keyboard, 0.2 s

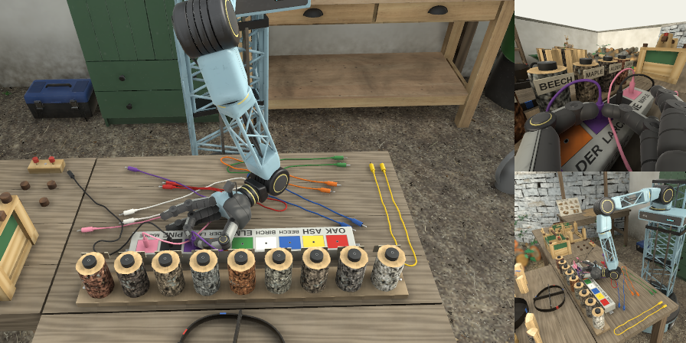R -171 888 693, -71 11 -70, -70 2 71, 3, tips 0 -15 157, 30 94 176, 0 12 160, -30 100 174. Camera 1751, -1 69 73, 100 1 0

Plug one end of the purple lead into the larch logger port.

> r5 s1 x3
